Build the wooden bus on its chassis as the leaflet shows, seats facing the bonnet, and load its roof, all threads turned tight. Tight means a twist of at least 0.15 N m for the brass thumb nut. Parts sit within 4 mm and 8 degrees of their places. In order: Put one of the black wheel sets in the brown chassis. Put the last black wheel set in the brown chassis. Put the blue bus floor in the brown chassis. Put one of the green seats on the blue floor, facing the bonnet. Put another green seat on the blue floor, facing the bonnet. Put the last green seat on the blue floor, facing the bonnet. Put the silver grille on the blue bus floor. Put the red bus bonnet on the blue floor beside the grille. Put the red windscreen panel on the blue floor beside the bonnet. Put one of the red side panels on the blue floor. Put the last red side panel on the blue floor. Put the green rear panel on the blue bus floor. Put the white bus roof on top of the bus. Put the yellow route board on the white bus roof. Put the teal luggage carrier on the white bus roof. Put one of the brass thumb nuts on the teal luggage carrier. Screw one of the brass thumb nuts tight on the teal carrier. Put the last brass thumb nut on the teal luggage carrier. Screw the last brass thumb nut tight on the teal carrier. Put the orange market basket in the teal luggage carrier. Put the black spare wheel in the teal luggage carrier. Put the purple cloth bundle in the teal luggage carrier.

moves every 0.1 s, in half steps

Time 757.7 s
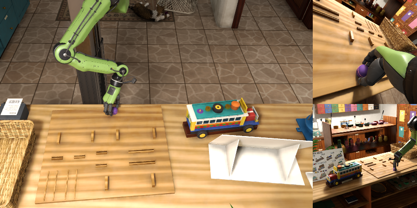C546 R459786517500600500450500413046t515516624i523577626m506577625r490540566e405706530

Rt500504500i500495500m500495500
Rt500504500i500495500m500495500
Rt500504500i500495500m500495500
Rt500504500i500495500m500495500
Rt499500500i500499500m501500500
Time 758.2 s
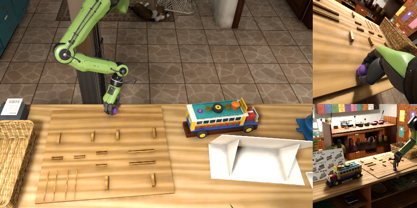C546 R459786517500600500450500413035t515520625i523571626m506570625r490540566e405706530

Rt500505499i500498499m500499499
Rt501510498i500496499m500497499r500500497
Rt501513498i500495499m499495499
Rt501511498m500495499r500500497
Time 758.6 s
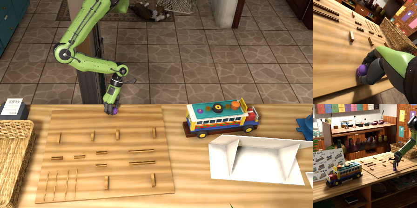C546 R459786517500600500450500413034t515522624i524571625m506571625r490540564e405706530

Rt501511498i499493499m500493498r500500497
hold
Rr500500497
Rr500501497
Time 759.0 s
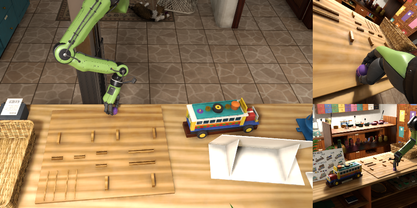C546 R459786517500600500450500413033t515522624i524570626m506570625r490540561e405706530

hold
R500492500r500501497e500492500
R500478500e500478500
R500464500e500464500
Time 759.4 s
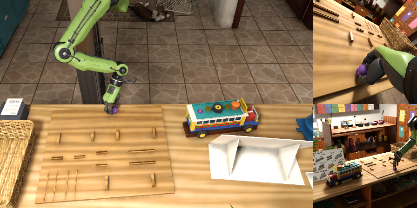C546 R459784517500600500450500413033t515522624i524570626m506570625r490541557e405704530

R500458500r500501499e500458500
R500462500e500462500
R500476500e498478499
hold
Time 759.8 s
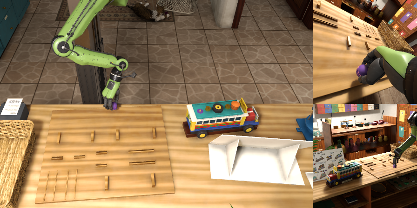C546 R459777517500600500450500413033t515522624i524570626m506570625r490542556e405696530

hold
hold
hold
R508484499497498500500
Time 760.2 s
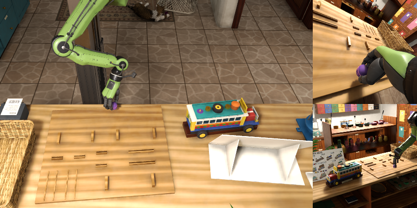C546 R459776517500600500450500413033t515522624i524570626m506570625r490542556e405696530

R520470496496494502500
R549468490497490500500
R578474484497486500500
R599478475497484500500
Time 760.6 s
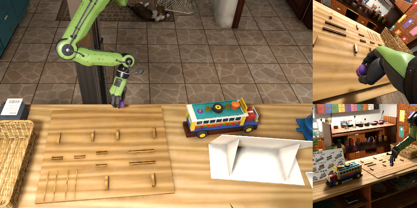C546 R468770515500600498456498410033t515522624i524570626m506570625r490542556e411699528

R604480472499484502500t502512497r500501500
R604478469499484502500
R603476468500484500500
R601474464498486499500
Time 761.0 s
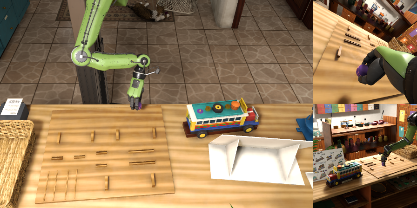C546 R493765508499600497469497405033t516522624i524570626m506570625r490543556e426707526

R600470462500488500500
R598466461499488502500
R595464458500488500500
R594460457500488500500
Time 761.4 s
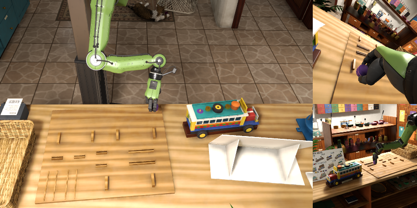C546 R514758500499600497477497403033t516522624i524570626m506570625r490543556e443711525

R589456456500488500500
R588454455500486500500
R586452453500486500500
R583448451501486498500
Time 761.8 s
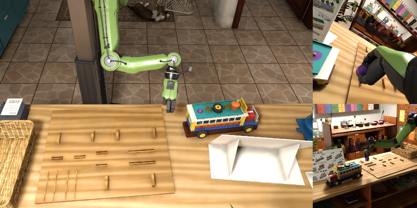C546 R533749491498600498486498401032t516523624i524570626m506569625r490543556e461710523

R578448451501488498500
R563456459501488498500
R544466472500490497500t500511498i499493498
R522480484
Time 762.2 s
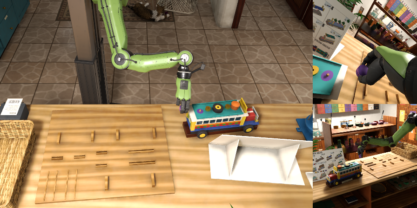C546 R545740483499600498494498400032t516522624i524570625m506569625r490543556e474706522

hold
R499500502500500500500
R499500502
hold
R500500500 B501500500
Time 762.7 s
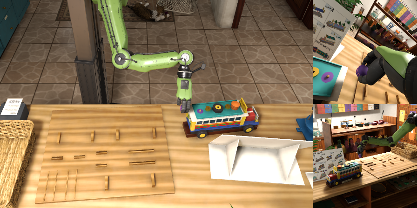C546 R545740483499600498494498400032t516522624i524570625m506569625r490543556e475706521

B510500504
B524500509
B534501517
B534501521
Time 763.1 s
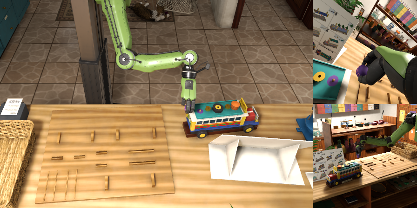C546 R550739482500600498494498400032t516522624i524570625m506569625r490543556e484706521

B523501516
hold
hold
hold
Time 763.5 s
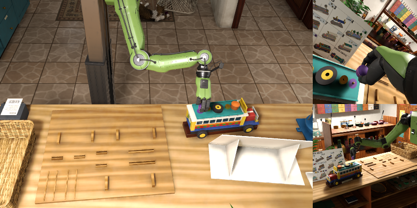C546 R565740486499600498498498400032t516522624i524570625m506569625r490543556e493706522

hold
hold
hold
hold
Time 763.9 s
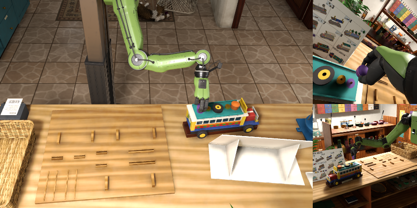C546 R565740485499600498498498400032t516522624i524570625m506569625r490543556e492706522

hold
hold
hold
R508516512501498498500 B500500500
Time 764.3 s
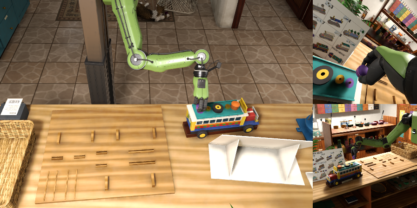C546 R564740485499600498498498400032t516522624i524570625m506569625r490543556e492706521

R510528528505496497500
R509534535507494495500
R508530534505494494500
R506520521
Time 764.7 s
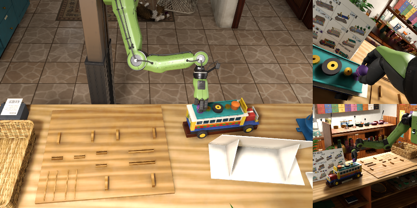C546 R566746491502600502501502400032t516522624i524570625m506569625r490543556e491709525

hold
hold
hold
hold
hold
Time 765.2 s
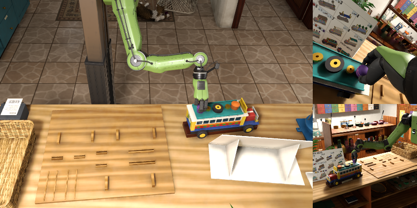C546 R566747493503600503502503400032t516522624i524570625m506569625r490543556e491710526

R499502502
R500504500
R500506500e500508500
R500506500e501510498
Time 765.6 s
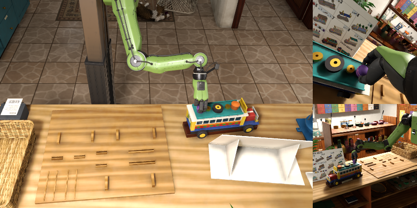C546 R566749493503600503502503400032t516522624i524570625m506569625r490543556e491710526

R502508501e500510500
R502508501e500508500
R499510502e500508500
R499508502e500508500
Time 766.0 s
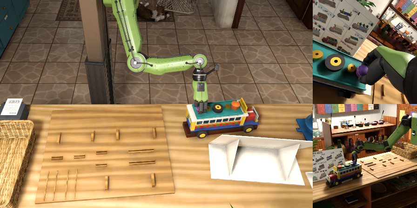C546 R566750493503600503502503400032t516522624i524570625m506569625r490543556e491712526

R500508500e500508500
R500506500e500508500
R500506500
hold
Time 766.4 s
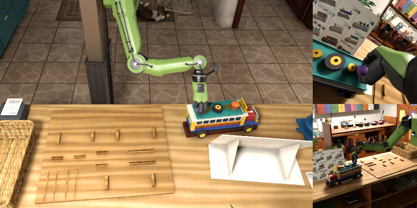C546 R566752493503600503502503400032t516522624i524570625m506569625r490543556e491714526

R502504501
hold
hold
Rt499509499i499495499m500497499
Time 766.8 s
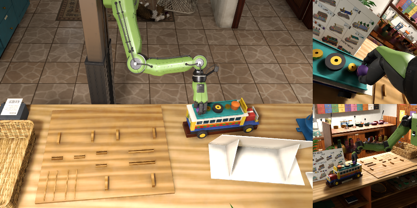C546 R566752493503600503502503400032t516522624i524570625m506569625r490543556e491714526

Rt500503500i500498500m500499500
Rt500499500i500501500m500501500
Rt501498500i500502500m500502500
Rt500497500i500504500m500504500
Rt500496500i500505500m500504500
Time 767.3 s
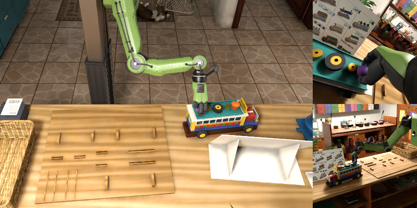C546 R566752493503600503502503400036t516520624i524571625m506570625r490543556e491714526

Rt500495500i500506500m500507500r500498504
Rt500497500r500499505
Rr500499505
Rr500499505
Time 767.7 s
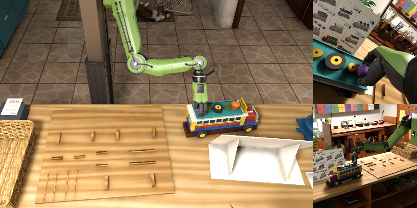C546 R566752493503600503502503400047t516515624i524578625m506577625r490542560e491714526

R500498500m500501501r500499505
R500486500r500499504
R500472500497500500500t499500500
R502450501496500502500
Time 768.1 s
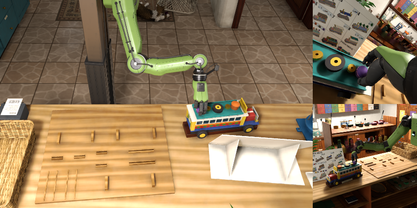C546 R566750493503600502502502400048t516515624i524578625m506579626r490541566e491713525

R502434501496502502500
R502422501496502502500
R499424502496502502500
R499452502
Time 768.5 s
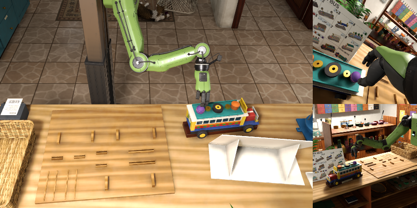C546 R566734493502600499501499400048t515515624i524578625m506579626r490540566e494710522

hold
hold
R500500500
hold
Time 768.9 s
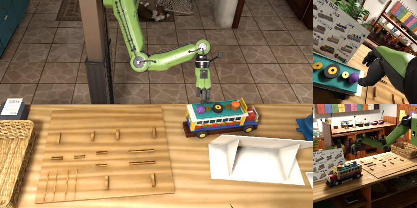C546 R566732493502600499500499400048t515515624i524578625m506579626r490540566e495709522

hold
hold
hold
hold
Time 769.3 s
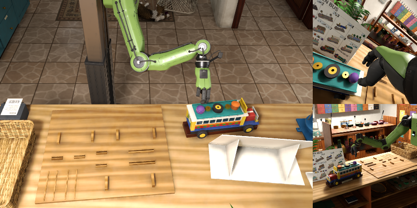C546 R566732493502600499500499400048t515515624i524578625m506579626r490540566e495709522

done
